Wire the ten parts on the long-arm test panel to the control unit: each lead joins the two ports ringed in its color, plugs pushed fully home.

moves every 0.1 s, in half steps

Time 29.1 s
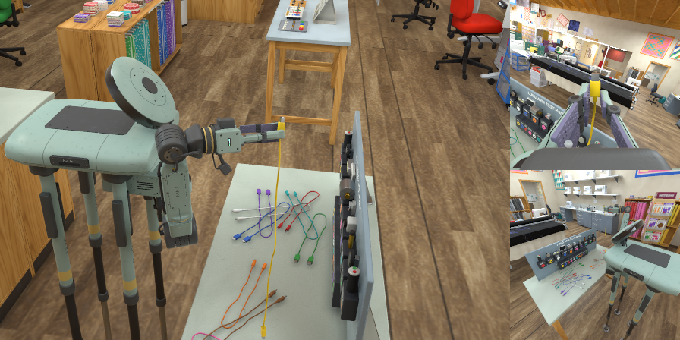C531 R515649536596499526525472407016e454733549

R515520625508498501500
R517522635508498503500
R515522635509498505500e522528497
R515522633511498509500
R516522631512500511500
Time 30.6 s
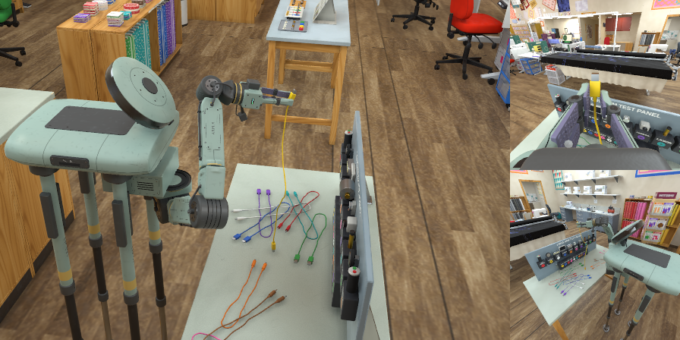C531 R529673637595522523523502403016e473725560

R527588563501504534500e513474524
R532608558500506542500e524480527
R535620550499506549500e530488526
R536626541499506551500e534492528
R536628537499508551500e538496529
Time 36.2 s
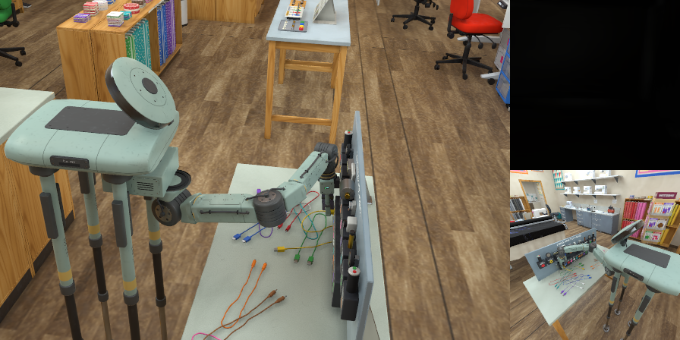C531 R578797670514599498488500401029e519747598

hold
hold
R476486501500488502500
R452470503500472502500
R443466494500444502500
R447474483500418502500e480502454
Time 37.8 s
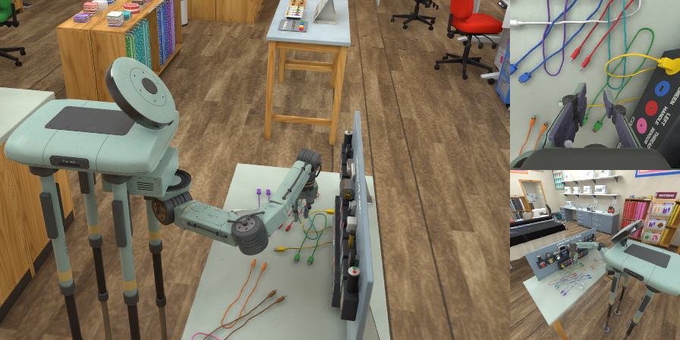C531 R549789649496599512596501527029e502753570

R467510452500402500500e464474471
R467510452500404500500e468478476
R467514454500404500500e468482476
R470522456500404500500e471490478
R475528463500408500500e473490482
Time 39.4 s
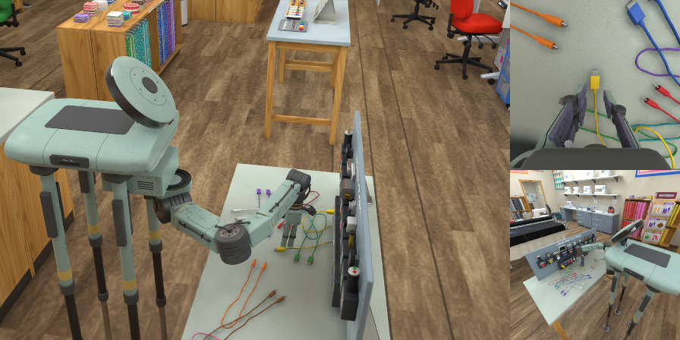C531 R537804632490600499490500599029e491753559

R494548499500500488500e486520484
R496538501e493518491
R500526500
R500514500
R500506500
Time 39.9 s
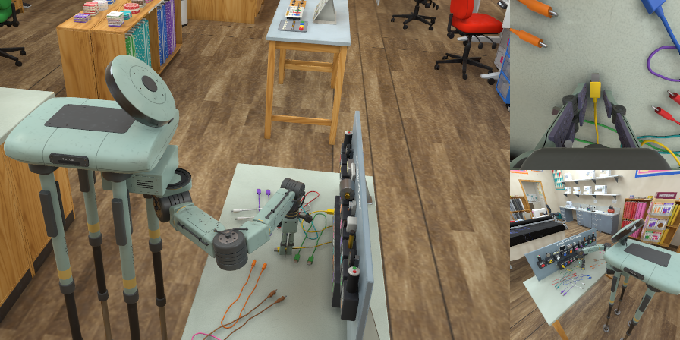C531 R536813632496600499490501599029e489756557

hold
hold
R500504500500500500471
hold
hold
R500504500502500502500
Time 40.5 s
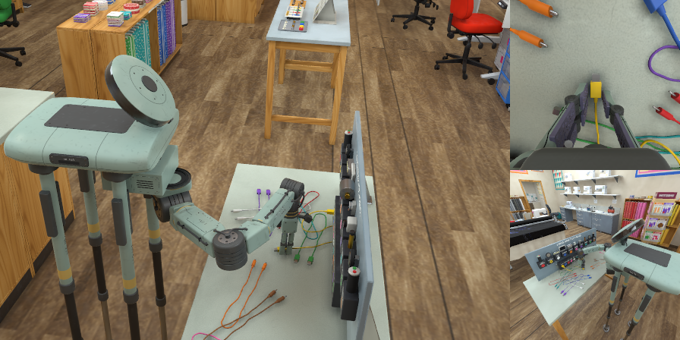C531 R536813631497600499490501599020e489756557

hold
hold
hold
hold
hold
hold
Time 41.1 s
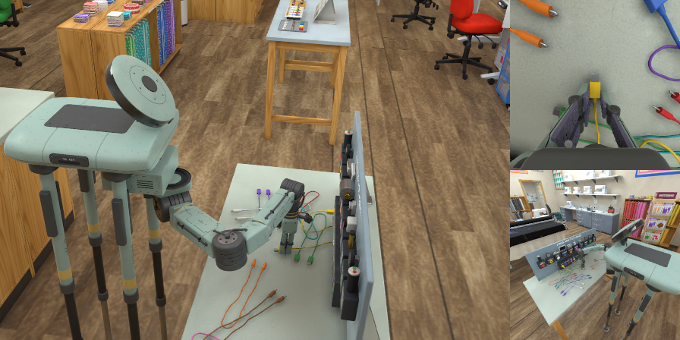C531 R536813631497600499490501599016e489757556

R499472504500512502500
R499438504500528502500
R501410504500556502500e493440507
R503398506500582502500e487424510
R507392519500596502500e491416519
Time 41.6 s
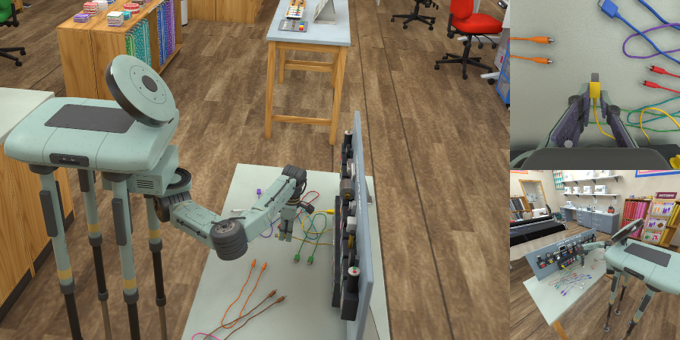C531 R536796632496600501528500596016e487746558

R509396533502600502500e496414533
R515404552502600502500e516434542
R520418568502598502500e535458550
R525436581502596502500e548474556
R529448593502600500500e559486564
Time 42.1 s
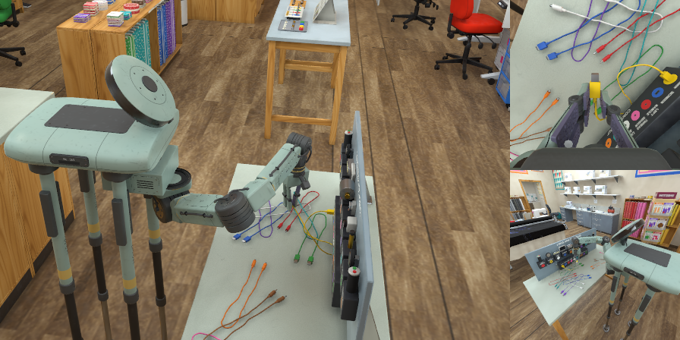C531 R540774645497600506590500544016e493730570

R530464597502598500500e564500570
R530474601502598500500e563502576
R532480602502600500500e556496583
R534482602504598497500e551494588
R538484602503598495500e546496595
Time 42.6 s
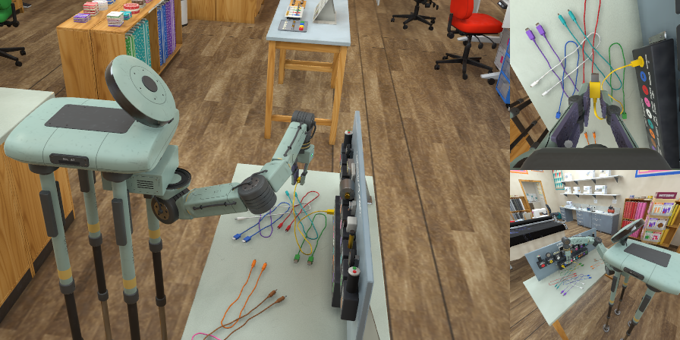C531 R549765674504600507586500449016e509729592

R544486599501600496500e538492600
R555490591502600498500
R568494579501596496500e529500609
R583504557501592496500
R592516534501584496500
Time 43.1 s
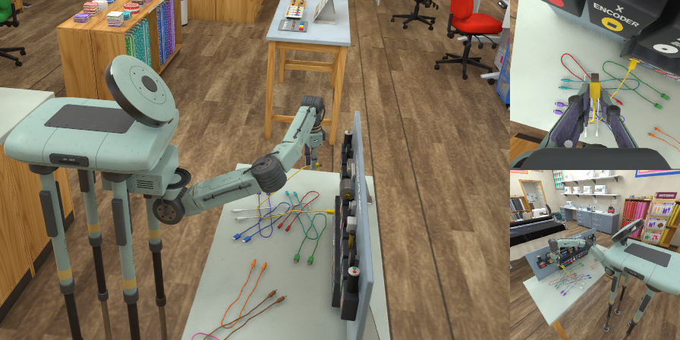C531 R565763697509600501514500401016e518728620

R580518509501556496500
R562514497499528496500
R537508493
hold
hold
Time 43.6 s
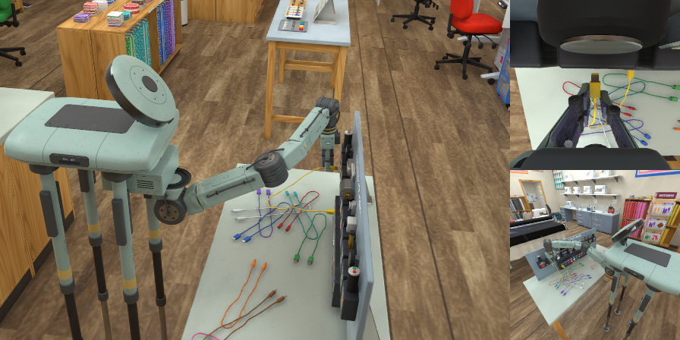C531 R578765698511599498488500401016e520731630

hold
hold
hold
hold
R502502500
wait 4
R504498499502502500500
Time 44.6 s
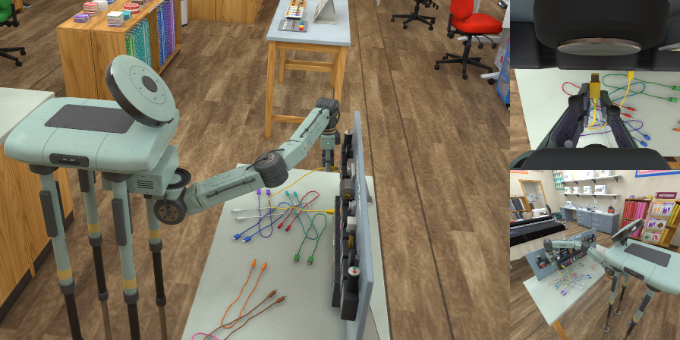C531 R579766698511599498488499401016e520731630

R508498497
R510500497
R512500498
R512500498
R512500498
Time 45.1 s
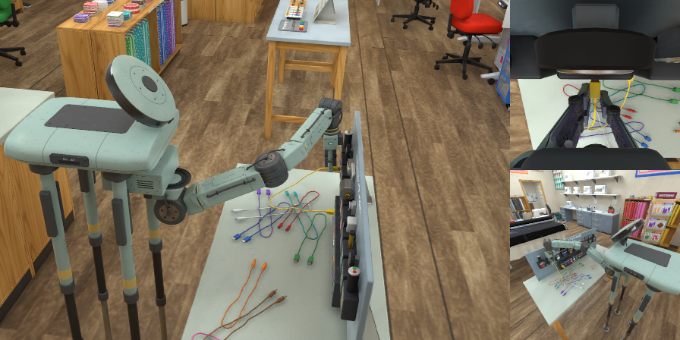C531 R581765697511599499487500401016e520731631

R512500498
R514500498
R516500498
R516500498
R520500497
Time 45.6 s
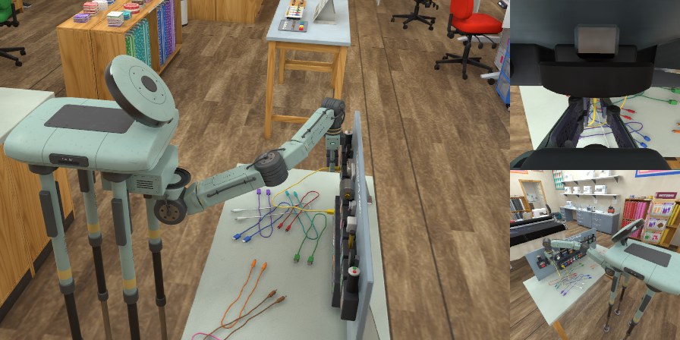C531 R583765697510600499487500401016e520732633

R523500495
R525502494
R525502494
R528502496
R532502496
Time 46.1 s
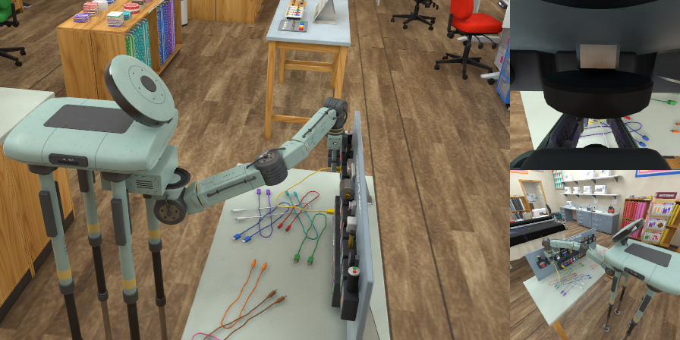C531 R584765697508600499488500401016e520733636

R502502500501502496500
hold
R498502498500500498500
hold
hold
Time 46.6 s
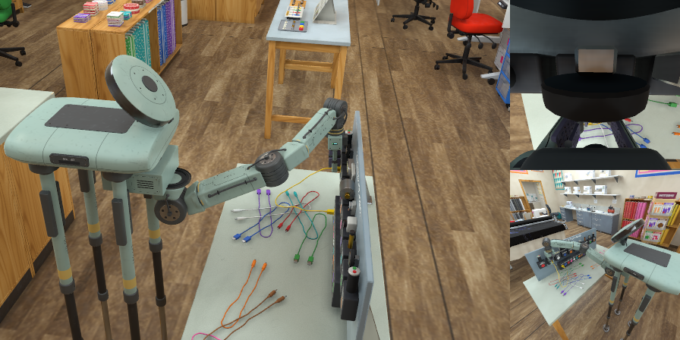C531 R585765697510600499487500401016e520733634

hold
R498500498500502498513
hold
hold
hold
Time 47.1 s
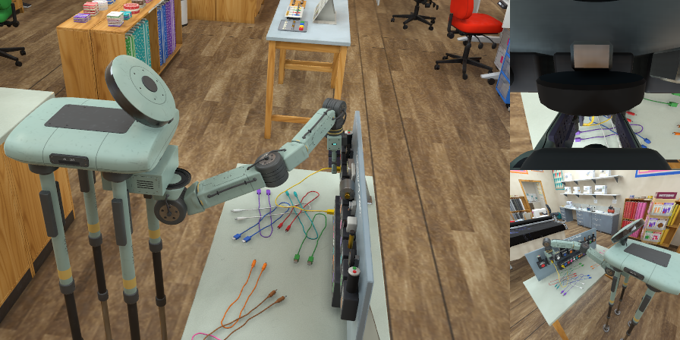C531 R584765696511599499487501401029e520733633

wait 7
R498500502
hold
R500500500
hold
R494500501
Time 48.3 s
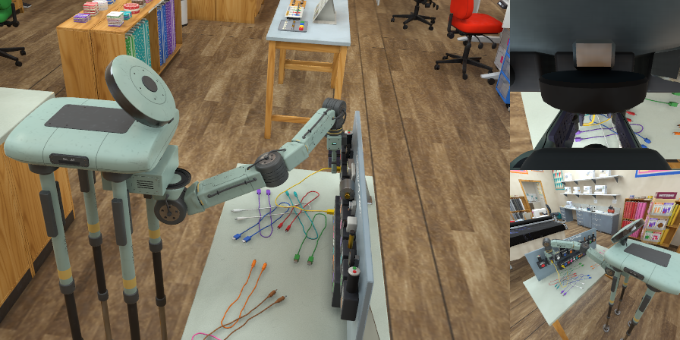C531 R584765697511599499487500401029e520732633

R466496505
R433490509e492482459
R398482510e486474445
R378480505500500500495e484474442
R369482488500498502500e480476430
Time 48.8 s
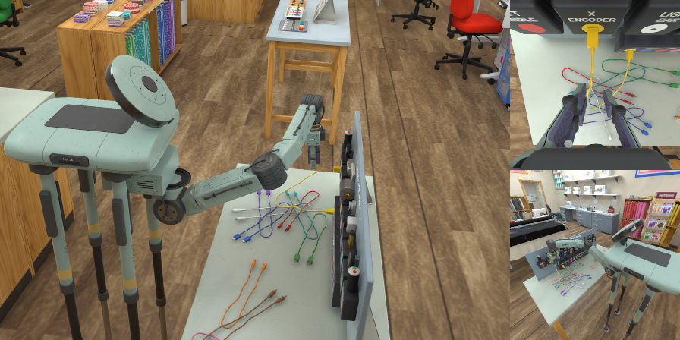C531 R561762698512599499487501401028e518728622

R374486467500494502500e477480422
R388490439500484502500e473488407
R401494413498476502500
R422498392498472502500
R441502381500472502500
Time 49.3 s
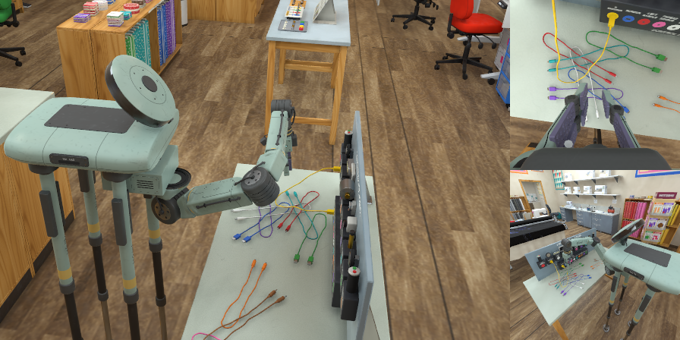C531 R535760677513599501505500400024e510726596

R452506371501470504500e451542380
R459506368498470502500e440540385
R461504368498470502500e415526385
R461504368498470502500e392510390
R461506368498470500500e373504399
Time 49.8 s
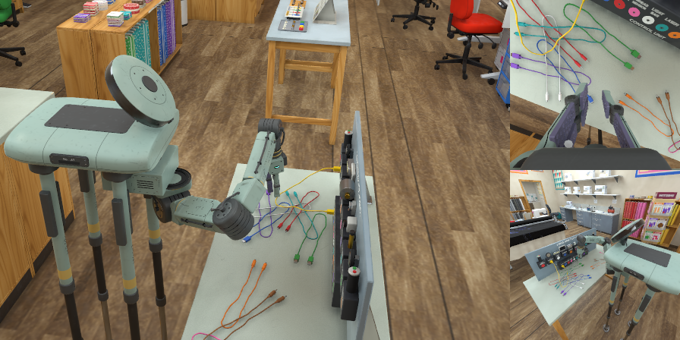C531 R525761647512599504529501404024e490735565

R461506368498470500500e362508408
R462506370500470500500e360516425
R463510368500470502500e350512440
R468520369498470500500e354516456
R474532372498470500500e359514471
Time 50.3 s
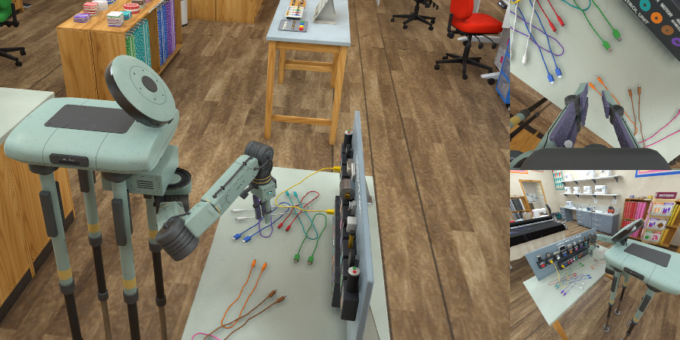C531 R514765609511599508556500417024e452739546

R487550379500472500500e382526480
R498566383500472500500e405532487
R508582398498472500500e440550486
R518594411498474498500e470568486
R528604423498480498500e490574487
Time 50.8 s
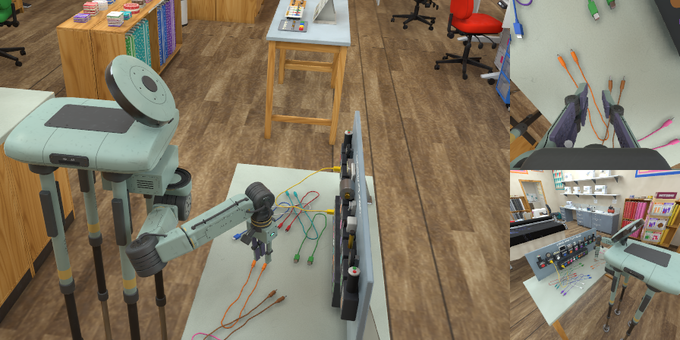C531 R516786581509599511575500434024e431751541

R531600435498490500500e499564490
R526582452e501548494
R520560467e499534496
R512534482e500518498
hold
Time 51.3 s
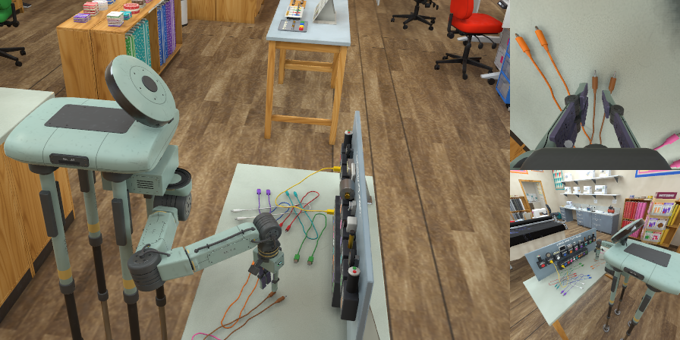C531 R520802572508599511577500436024e431762540

hold
hold
R502522502
R503542504502502498500
R500546502
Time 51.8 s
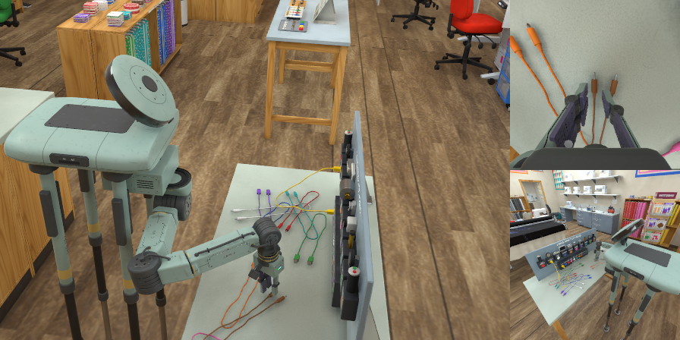C531 R521808572510599511576500435024e431765540

R500536500500500500500
R500526500
R500516500
R500506500
R500504500500500500476
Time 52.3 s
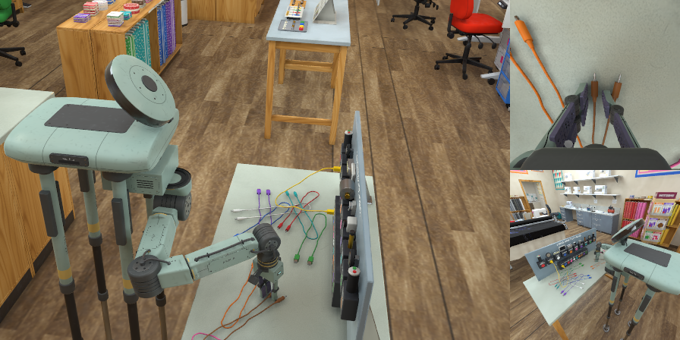C531 R521812572509599511576500435024e430769540

hold
hold
hold
hold
hold
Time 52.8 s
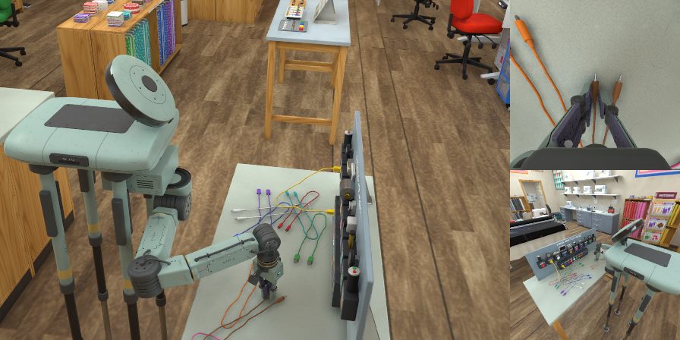C531 R521813572509599511576500435011e430769540

hold
hold
R502468498
R502430498500502500500e502456500
R498392498500506500500e508434503
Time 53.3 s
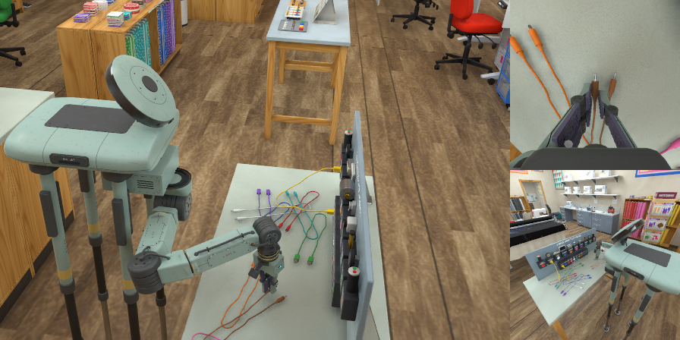C531 R521803572510599511575500434011e431765540

R495374497500508500500e507430505
R493364491500510500500e500412512
R488364488500512500500e485392522
R484362486501514496500e479406525
R483362482500512488500e477436521
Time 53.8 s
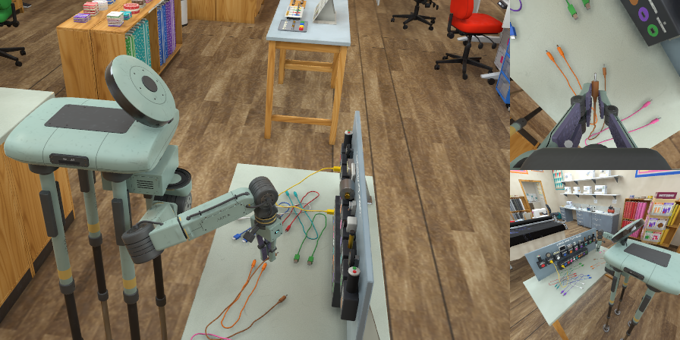C531 R518767569513599510568498427011e429741544

R485362478501512476500e464462517
R485364478501512465500e452474517
R483364478502512455500e445490514
R485360478501512449500e445498512
R485360476503512447500e453504511
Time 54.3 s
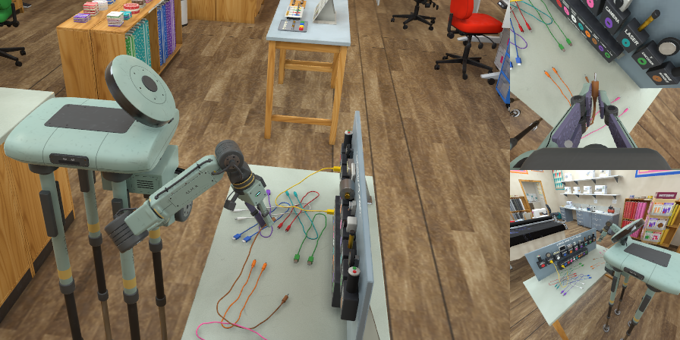C531 R514730564548587507555476420011e417735548

R485360478505512447500e461506509
R485360478506512445500e474514502
R485362478507510447500
R485360476506510445500
R485362476507510447500e492508501
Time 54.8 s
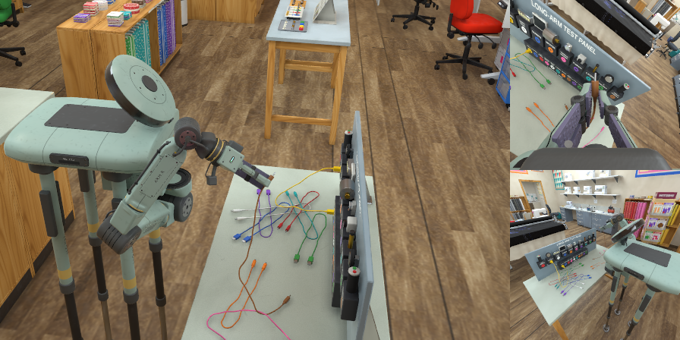C531 R510693558584554505531459414011e412737549

R483356476508508444500e496504501
R483358476510506444500e498500500
R485356476510506444500e504498499
R483360476511506446500e512496498
R485360480509504450500e518482501
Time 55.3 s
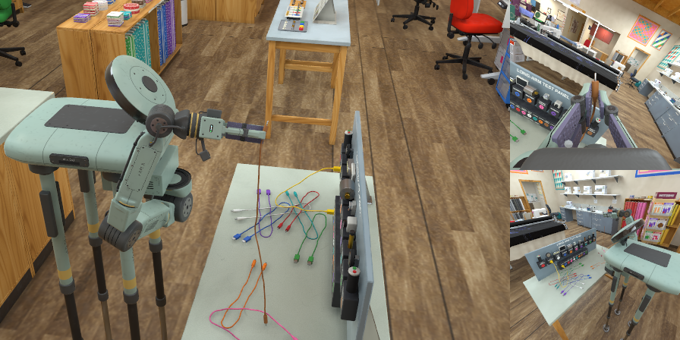C531 R505656553599510503507458409011e412735549

R492370483510504458500e523474505
R520430501513504476500e522484501
R551496517513502492500e514500496
R558546524511502507500
R546570526508502517500
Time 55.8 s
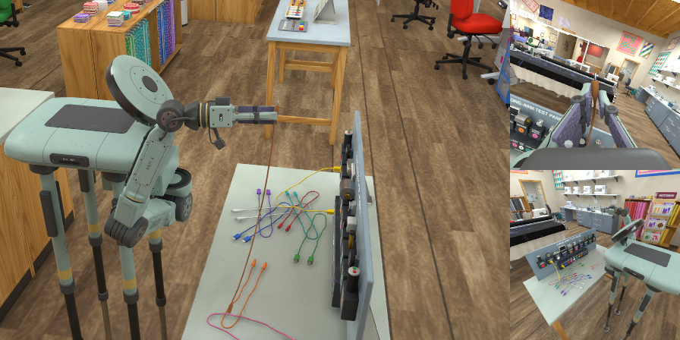C531 R514649556600499501501467405011e417732549

R533574522507502523500
R529570520508500525500e492496503
R529574522508500527500e491492505
R528580524508502531500e493490507
R530600530511504539500e495486509
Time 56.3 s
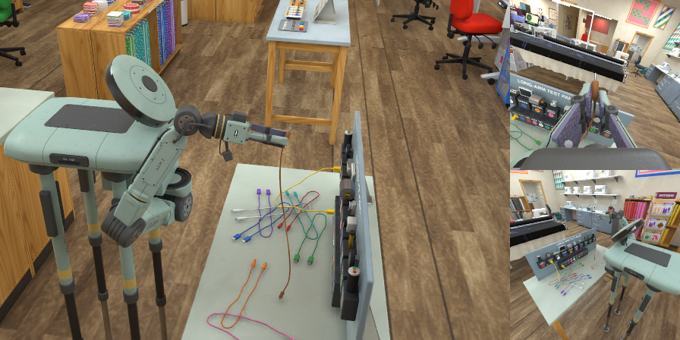C531 R521669562597523500506475403011e415732550

R533622536512506545500e499482508
R534634540513506549500e507482507
R532634538513506551500e530488498
R530632538511506551500e555498488
R530630538509508549500e561496489
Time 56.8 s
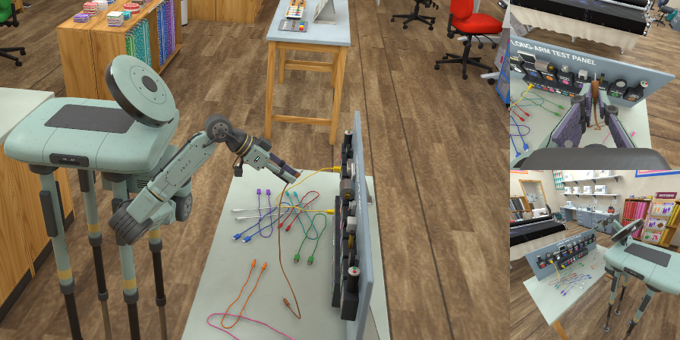C531 R530705572578563500508490401011e420729550

R530632538509510551500e571502488
R530628538509510549500e574498492
R530632538509510549500e586508492
R528630539507512550500
R528630539505512548500
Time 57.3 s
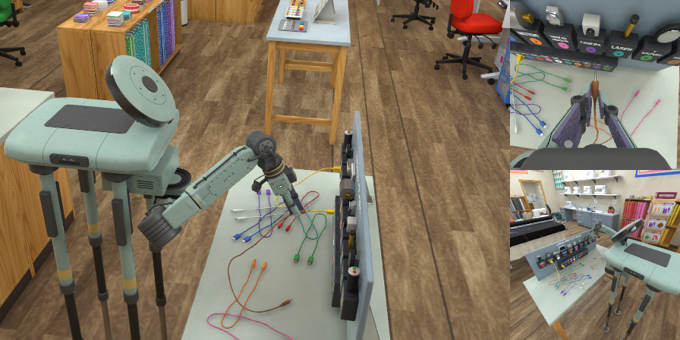C531 R538740582542591499500499400011e440730548

R530630540504512546500e576494510
R534626538503512536500e572502508
R537626535502512528500e570514506
R544624528502510516500e561530502
R553622521501508506500e554540498
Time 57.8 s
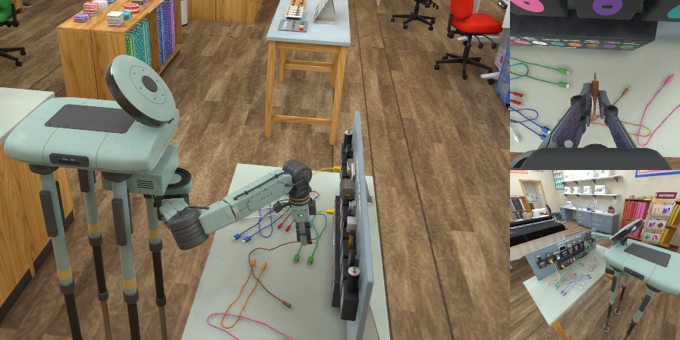C531 R547771591516599498490500400011e460733550

R560614510500506500500e552546499
R563608503e550550499
R552582499e538540501
R538554497e527526502
R523526495
